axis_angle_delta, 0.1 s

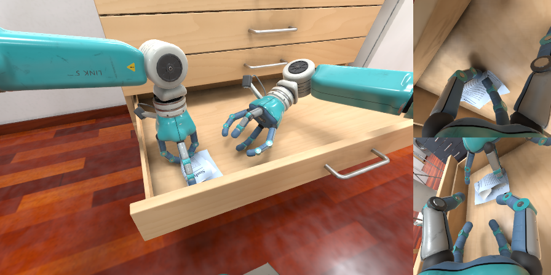R 430 -206 335, -27 84 -47, 28 -41 -87, 58, tips 0 -45 123, 39 0 123, 0 27 123, -34 0 123. L 464 -77 296, -7 -5 -100, 100 0 -7, 126, tips 0 102 102, 9 0 122, 0 -96 108, -8 0 122. Camera 163 -29 606, 72 -27 -64, -34 -94 0

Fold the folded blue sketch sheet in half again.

right position: 0.0 0.0 0.0; gripper: 5.8; index: 0.0 0.0 0.0; middle: 0.0 0.0 0.0; ring: 0.0 0.0 0.0
left position: 0.0 0.0 -0.2; rotation: 0.31 0.91 0.28 0.1; thumb: 0.0 0.0 0.0; index: -1.0 0.0 -0.4; middle: 0.0 -0.1 -0.1; ring: 1.1 0.0 -0.6
